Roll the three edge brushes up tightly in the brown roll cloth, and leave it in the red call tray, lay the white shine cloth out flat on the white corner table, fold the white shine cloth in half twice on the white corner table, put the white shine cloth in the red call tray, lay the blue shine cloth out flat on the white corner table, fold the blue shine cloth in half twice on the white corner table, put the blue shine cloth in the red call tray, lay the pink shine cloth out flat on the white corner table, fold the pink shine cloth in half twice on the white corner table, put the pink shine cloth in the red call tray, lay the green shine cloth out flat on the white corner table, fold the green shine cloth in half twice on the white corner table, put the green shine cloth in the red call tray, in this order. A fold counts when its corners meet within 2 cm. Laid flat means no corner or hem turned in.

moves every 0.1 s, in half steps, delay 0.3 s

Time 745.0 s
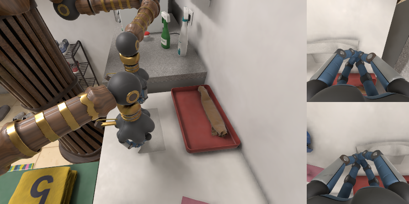C547 R483625311500600500563500578003t500493680i513499674m504516675r497506681e394553257 L477625369500600500423500563003t500509681i511503676m505486677r497496681e494540471

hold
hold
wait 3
R506500504 L506502504
R514504503 L512506505
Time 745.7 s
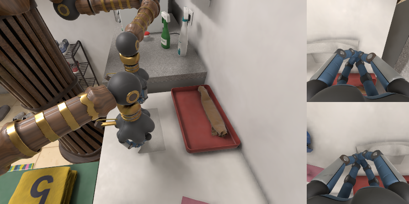C547 R483625311500600500563500578003t500493680i513499674m504516675r497506681e394553257 L477625369500600500423500563003t500509681i511503676m505486677r497496681e494540471

R522506504 L519508507
R526508504 L525510506
R526510504 L527512506
R526512504 L524512504
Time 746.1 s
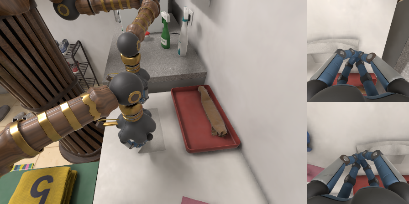C547 R485626311500600500563500578003t500493680i513499674m504516675r497506681e396554258 L479626369500600500423500563003t500509681i511503676m505486677r497496681e494541472

R524512504e525504516 L522514504
R520512504e519504513 L518516505
R516516503e515510511 L516518505
R514520501e515514511 L514520505
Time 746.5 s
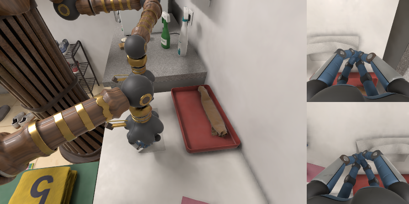C547 R492629312499600500563500578003t500493680i513499674m504516675r497506681e401555261 L485629370500600500423500563003t500509681i511503676m505486677r497496680e494543473

R512522503e511514509 L512522503
R510526503 L510526503
R508526503 L508526503
R508524503 L506524504
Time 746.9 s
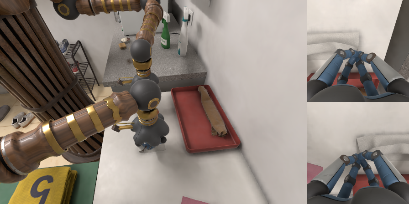C547 R496633312500600500563500578003t500493680i513499674m504516675r497506681e404557263 L489633371500600500423500563004t500509681i511503676m505486677r497496680e494546474

R506518502 L506518504
R502512502 L504514504
R500506502
hold
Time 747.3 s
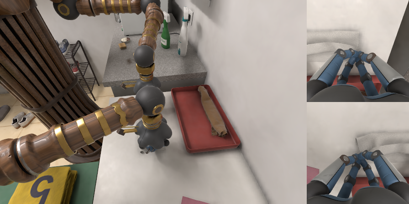C547 R498639312499600500563500578003t500493680i513499674m504516675r497506681e405560265 L491639371500600500423500563004t500509681i511503676m505486677r497496680e494549474

hold
hold
hold
hold
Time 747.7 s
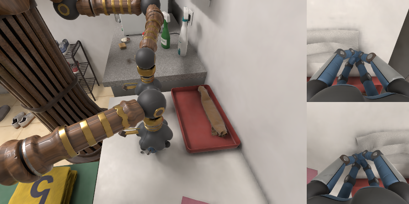C547 R498640312500600500563500578003t500493680i513499674m504516675r497506681e405561265 L491641371500600500423500563004t500509681i511503676m505486677r497496680e494550474

hold
hold
hold
hold
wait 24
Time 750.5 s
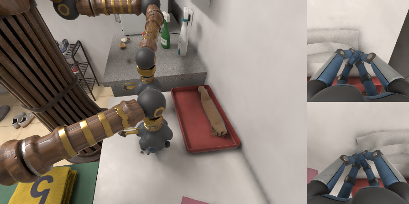C547 R498640312500600500563500578003t500493680i513499674m504516675r497506681e405561265 L491641371500600500423500563004t500509681i511503676m506486677r497496680e494550474

hold
hold
hold
hold
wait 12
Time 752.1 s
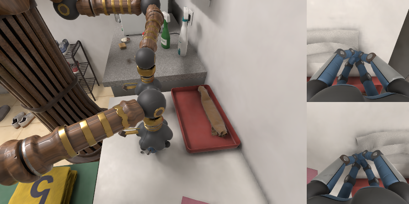C547 R498640312500600500563500578003t500493680i513499674m504516675r497506681e405561265 L491641371500600500423500563004t500509681i511503676m506486678r497496680e494550474

hold
Lr533504478
hold
hold
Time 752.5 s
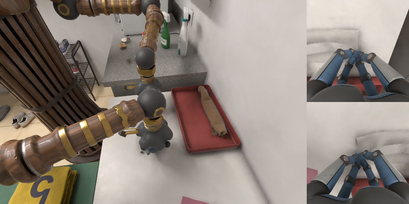C547 R498640312500600500563500578003t500493680i513499674m504516675r497506681e405561265 L491641371500600500423500563004t500509681i511503676m506486678r497496680e494550474

hold
hold
hold
hold
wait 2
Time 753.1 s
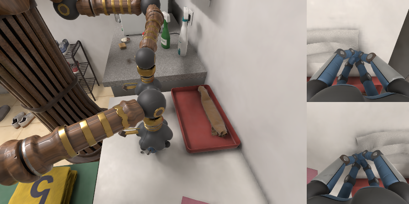C547 R498640312500600500563500578003t500493680i513499674m504516675r497506681e405561265 L491641371500600500423500563004t500509681i511503676m506485678r497496680e494550474

hold
hold
hold
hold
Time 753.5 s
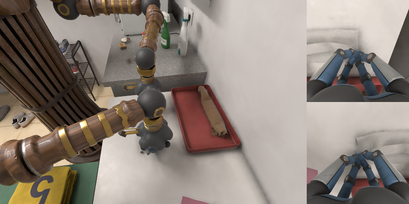C547 R498640312500600500563500578003t500493680i513499674m504516675r497506681e405561265 L491641371500600500423500563004t500509681i511503676m506485678r498496680e494550474

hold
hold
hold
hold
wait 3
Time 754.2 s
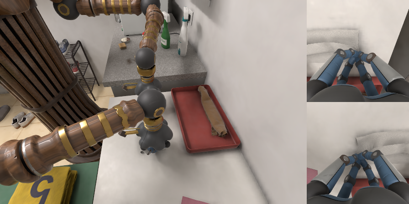C547 R498640312500600500563500578003t500493680i513499674m504516675r497506681e405561265 L491641371500600500423500563004t500509681i511503676m506485678r498496680e494550474

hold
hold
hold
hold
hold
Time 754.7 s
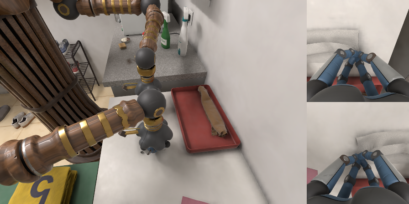C547 R498640312500600500563500578003t500493680i513499674m504516675r497506681e405561265 L491641371500600500423500563004t500509681i511503676m506485678r498496680e494550474

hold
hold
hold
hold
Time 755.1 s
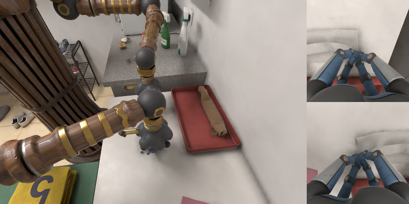C547 R498640312500600500563500578003t500493680i513499674m504516675r497506681e405561265 L491641371500600500423500563004t500509681i511503676m506485678r498496680e494550474

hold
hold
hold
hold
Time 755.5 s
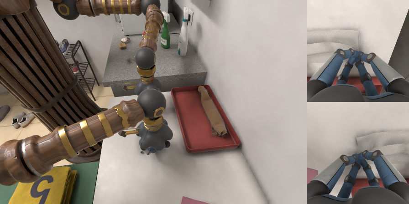C547 R498640312500600500563500578003t500493680i513499674m504516675r497506681e405561265 L491641371500600500423500563004t500509681i511503676m506485678r498496680e494550474

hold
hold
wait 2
Li477497485
hold
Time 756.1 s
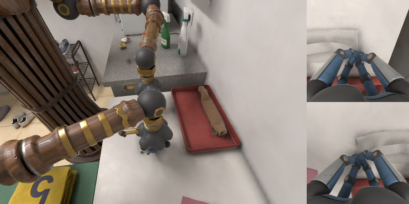C547 R498640312500600500563500578003t500493680i513499674m504516675r497506681e405561265 L491641371500600500423500563004t500509681i511503676m506485678r498496680e494550474

hold
hold
hold
hold
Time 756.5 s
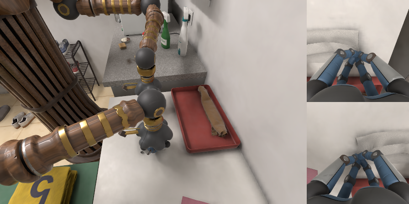C547 R498640312500600500563500578003t500493680i513499674m504516675r497506681e405561265 L491641371500600500423500563004t500509681i511503676m506485678r498496680e494550474

hold
hold
hold
hold
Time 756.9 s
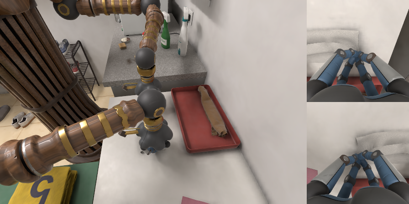C547 R498640312500600500563500578003t500493680i513499674m504516675r497506681e405561265 L491641371500600500423500563004t500509681i511503676m506485678r498496680e494550474

hold
hold
hold
hold
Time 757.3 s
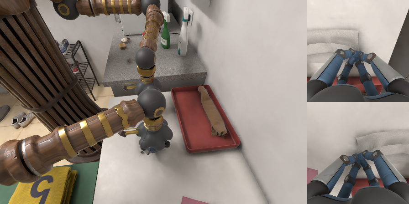C547 R498640312500600500563500578003t500493680i513499674m504516675r497506681e405561265 L491641371500600500423500563004t500509681i511503676m506485678r498496680e494550474

hold
hold
hold
hold
hold
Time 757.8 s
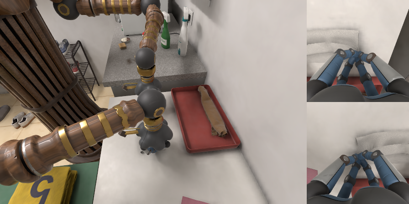C547 R498640312500600500563500578003t500493680i513499674m504516675r497506681e405561265 L491641371500600500423500563004t500509681i511503676m506485678r498495680e494550474

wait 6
Lm493529481
hold
hold
hold
hold
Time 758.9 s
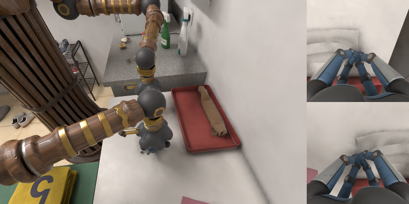C547 R498640312500600500563500578003t500493680i513499674m504516675r497506681e405561265 L491641371500600500423500563005t500509681i511503676m507485678r499495680e494550474

hold
hold
hold
hold
hold
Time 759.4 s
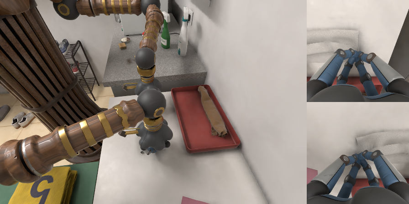C547 R498640312500600500563500578003t500493680i513499674m504516675r497506681e405561265 L491641371500600500423500563005t500509681i511503676m507485678r499495680e494550474

hold
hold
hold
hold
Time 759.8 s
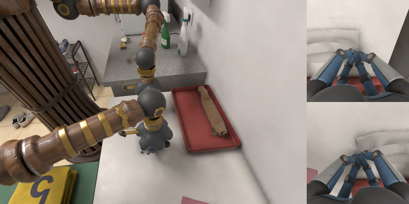C547 R498640312500600500563500578003t500493680i513499674m504516675r497506681e405561265 L491641371500600500423500563005t500509681i511503676m507485678r499495680e494550474

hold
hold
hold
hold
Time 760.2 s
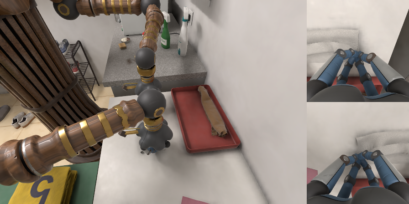C547 R498640312500600500563500578003t500493680i513499674m504516675r497506681e405561265 L491641371500600500423500563005t500509681i511503676m507485678r499495680e494550474

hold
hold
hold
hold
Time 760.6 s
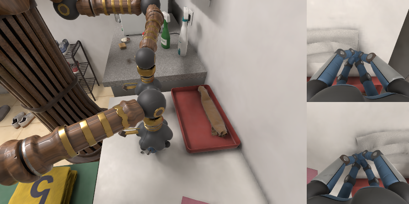C547 R498640312500600500563500578003t500493680i513499674m504516675r497506681e405561265 L491641371500600500423500563005t500509681i511503676m507484678r499495679e494550474

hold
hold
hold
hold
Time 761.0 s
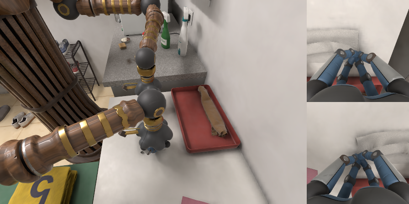C547 R498640312500600500563500578003t500493680i513499674m504516675r497506681e405561265 L491641371500600500423500563005t500509681i511503676m507484678r499495679e494550474

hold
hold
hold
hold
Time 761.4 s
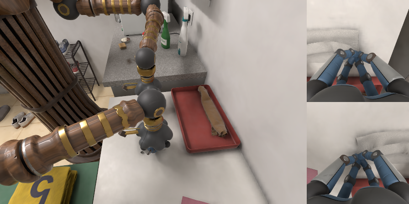C547 R498640312500600500563500578003t500493680i513499674m504516675r497506681e405561265 L491641371500600500423500563005t500509681i511503676m507484678r499495679e494550474

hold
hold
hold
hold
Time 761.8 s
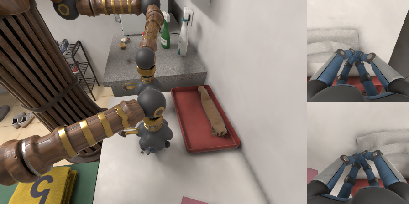C547 R498640312500600500563500578003t500493680i513499674m504516675r497506681e405561265 L491641371500600500423500563005t500509681i511503676m508484678r499495679e494550474

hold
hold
Rt500523485r534496478 Lm493529481r531504479
Rt500515488i487501491m496484490r524496484 Lt500483488i484497489m493522485r520504487
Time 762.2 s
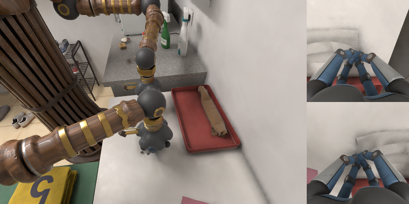C547 R498640312500600500563500578003t500493680i513499674m504516675r497506681e405561265 L491641371500600500423500563005t500509681i511503676m508484678r499495679e494550474

Rt500496496i502501499m496500498r499496495 Lt500502496i502497498m493504495r496504497
Rt500479499i516501504m496513503r478496500 Lt500518498i517497503m493488500r473504501
Rt500477500i520502505m496517504r472496498 Lt500519500i521497504m493484501r471504501
Ri517501505m498515504r475497500 Lt500515501i520498505m496483503r475502502
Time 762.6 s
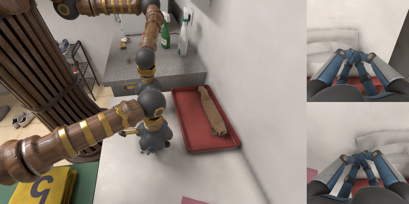C547 R498640312500600500563500578004t500491679i513498674m503515675r496505681e405561265 L491641371500600500423500563007t500510680i511503675m507484678r499495680e494550474

Ri508500502r486498500 Lt500509500i509500502m498491502r486501500
Ri502500501m500502501 Lr494501499
hold
Lm500501500
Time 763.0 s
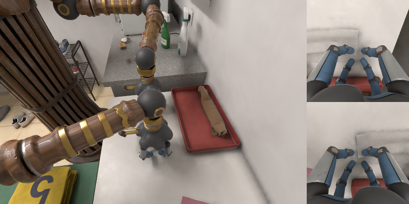C547 R498641312500600500563500578043t500469679i532500679m500532679r470500679e405561265 L491641371500600500423500563042t500529680i532500679m500468679r472499680e494550474

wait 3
R496498500 L500498502
hold
R500498500 L500498504
R504496502 L504496504
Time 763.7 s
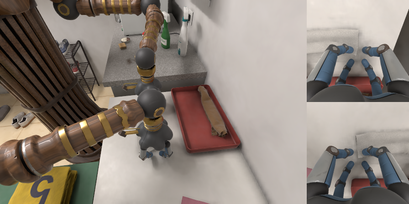C547 R498640312500600500563500578044t500468679i532500679m500532679r468500679e405561265 L492641371500600500423500563044t500532679i532500679m500469679r469500679e494550474

R506494502 L508494503
R510492501 L510492505
R514490501 L513492507e500496502
R516488503 L517490507e500494502
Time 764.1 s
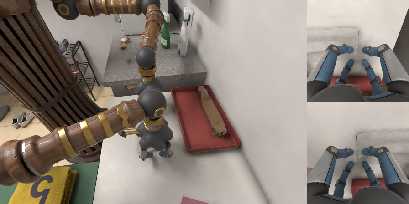C547 R499640312500600500563500578044t500468679i532500679m500532679r468500679e406561265 L493640371500600500423500563044t500532679i532500679m500469679r469500679e494550474

R516488503 L516490505e500496500
R516490503 L516490505e500498500
R514490503 L514490505e500500500
R514490501 L514490505e500500500
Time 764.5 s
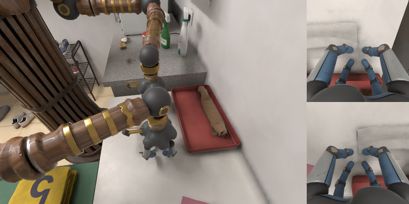C547 R503638312500600500563500578044t500468679i532500679m500532679r468500679e409559267 L496638372500600500422500563044t500532679i532500679m500469679r469500679e494548475

R510490501 L510492505e500500500
R506494502 L506494504e500502498
R504496502 L504494502e500504496
Le502502494
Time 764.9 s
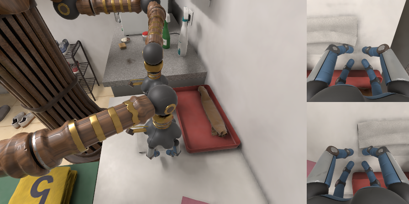C547 R506637312500600500563500578044t500468679i532500679m500532679r468500679e411558269 L500637373500600500422500563044t500532679i532500679m500469679r469500679e494547476

R498498502e506502504
hold
hold
L496502502
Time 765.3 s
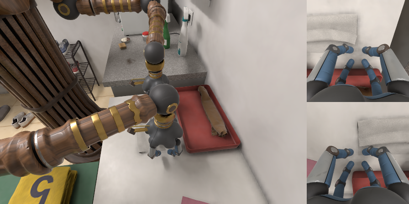C547 R506637312500600500563500578044t500468679i532500679m500532679r468500679e412559269 L500637373500600500423500563044t500532679i532500679m500469679r469500679e494547476

hold
hold
L498500500
hold
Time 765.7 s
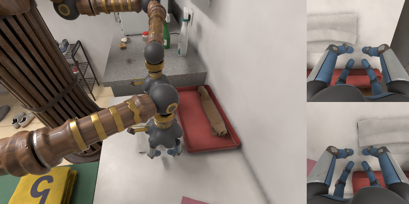C547 R507636312500600500563500578044t500468679i532500679m500532679r468500679e412558269 L500636373500600500423500563044t500532679i532500679m500469679r469500679e494547476

hold
R493494507500500494500t500499500i501500500m500501500r499500500 L492494497500500496500t500501500m500499500r499500500
R485490511501500490500t500493500i507500500m500507500r493500500 L485490491501500490500t500507500i506500500m500493500r493500500
R475486514501500486500t500492500i508500500m500508500r492500500 L479484486501500486500t500508500i508500500m500492500r492500500
R471486516503500484500 L477482484503500484500
R471486518503500482500 L474484482503500482500
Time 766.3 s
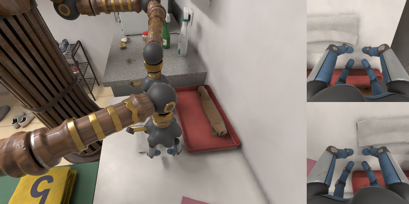C547 R506635313504600500563498578047t500466679i533500679m500533679r467500679e409558267 L499636372504600500423503563047t500534679i533500679m500467679r467500679e494546474

R471486518503500482500 L474486482503500482500i501500500
R469488519503500482500 L477488484501500482500
R471494516503500484500e462508481 L475492484501500484500
R471500512501500486500e467510485 L475498488501500486500
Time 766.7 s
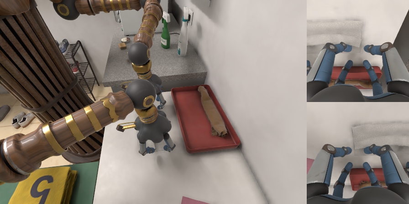C547 R500632316517599502562488577060t500460679i540500679m500540679r460500679e399560260 L494632368517599502423512563060t500540679i540500679m500461679r461500679e494541468

R473506508501500488500 L475504490501500488500
R473512510501500490500 L475512490501500488500e497500466
R475514510501500490500 L475516490501500490500e497502466
R481516508501500492500 L479518494501500492500e498506474
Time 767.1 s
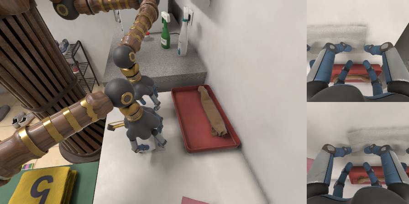C547 R494632319528596503560480577060t500460679i540500679m500540679r460500679e390562256 L490632365528596503425520563060t500540679i540500679m500461679r461500679e493539461

R486518505 L486518499
R492516503500498498500 L494516500500500498500
R498514502 L498514502
R500512504500500500500 L498514502
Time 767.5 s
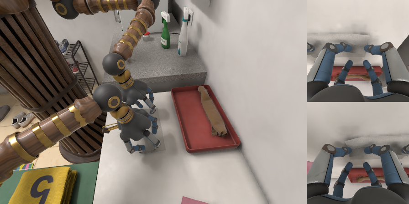C547 R490636320534594503559476577060t500460679i540500679m500540679r460500679e384566254 L486636362533594504426524564060t500540679i540500679m500461679r461500679e493540455

R500508502 L500510502
R504504502 L504504504
R508500503 L510500503
R516498505 L516498505
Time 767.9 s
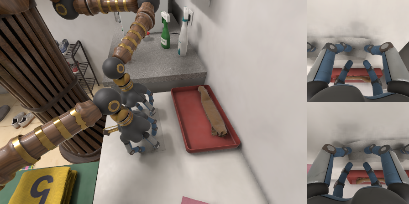C547 R490639320534594504559476577060t500460679i540500679m500540679r460500679e383568255 L486639362534594504426524563060t500540679i540500679m500461679r461500679e493542454

R522498504 L522498504
R524498504 L526498504e500494506
R526498504 L527498506
R525498506 L525498506
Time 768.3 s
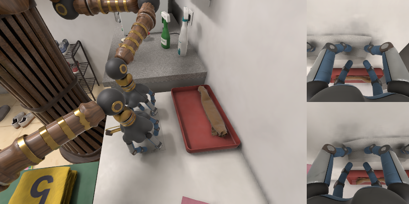C547 R494640320534594504559476577060t500460679i540500679m500540679r460500679e386569256 L489640363534594504426524563060t500540679i540500679m500461679r461500679e493542456

R522496504 L522498504
R518498505e519496509 L518498505
R514498503 L512498503
R506498504 L506498504
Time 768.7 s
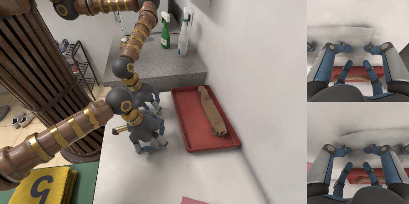C547 R500640321534594503559476577060t500460679i540500679m500540679r460500679e391569258 L495640363534594504426524563060t500540679i540500679m500461679r461500679e493541458

hold
hold
hold
hold
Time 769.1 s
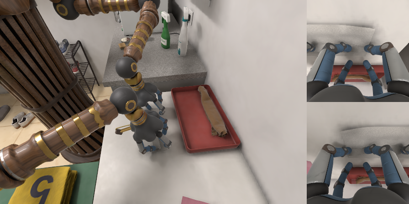C547 R502640321534594503559476577060t500460679i540500679m500540679r460500679e393568259 L497639364534594504426524563060t500540679i540500679m500461679r461500679e493541459

hold
L500498502
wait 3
R498490500 L496490504
R496482498 L494484504
R494478498 L494482504
R494482498t500503500i496500500m500496500r503500500 L493484507t500496500i497500500m500504500r504500500
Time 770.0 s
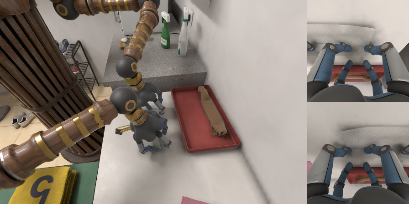C547 R502640321534594503559476577060t500460679i540500679m500540679r460500679e392568258 L497639364534594504426524563060t500540679i540500679m500461679r461500679e493541459

R494488498t500509500i491500500m500491500r509500500 L493488509t500491500i491500500m500509500r509500500
R494494496500500502500t500512500i487500500m500487500r512500500 L493494507500500502500t500487500i487500500m500513500r513500500
R494496496500500506500t500512500i487500500m500487500r513500500 L494496506500500506500t500487500i487500500m500513500r513500500
R494496494499500508500t500512500i487500500m500487500r513500500 L495496508499500508500t500488499i487500499m500512499r512500499
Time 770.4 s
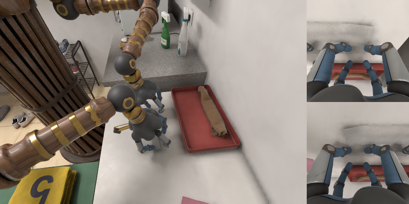C547 R501636320534594503559476577057t500462679i538500679m500538679r461500679e391566258 L496636365534594503427524563056t500538679i538500679m500462679r462500679e493539460

R496496494499500510500t500504498i494500497m500494497r506500497 L493496511499500508500t500494497i491500496m500509496r509500496
R493496493499500510500t500510495i485500492m500485492r515500492 L491496513499500510500t500498499i497500499m500503499r503500499
R493496493497500512500t500501500i497500499m500497499r502500499 L491498511499500512500t500498500i497500499m500503499r503500499e501506514
R493496493497500514500t500507498i490500497m500490497r509500497 L491498511499500514500t500492497i488500495m500512495r512500495e501506516
